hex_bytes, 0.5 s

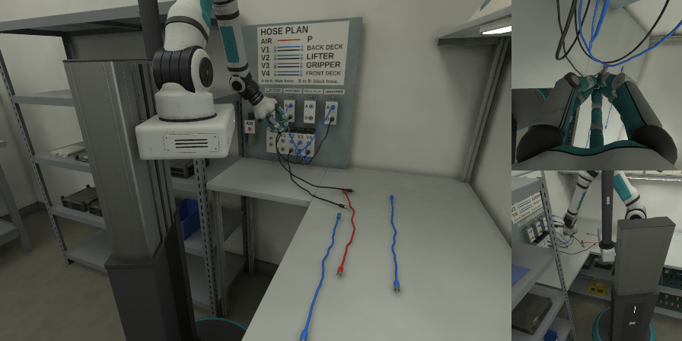R 102 267 1132, 64 76 12, 45 -24 -86, 11, tips 0 -13 147, 12 -4 146, 8 11 147, -8 11 147, -12 -5 146. Base. Camera 530, -1 37 93, 100 2 0

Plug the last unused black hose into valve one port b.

4D13998D99038133A4FFF8008008008037FE80D8008008008107F67F880180680C800800800
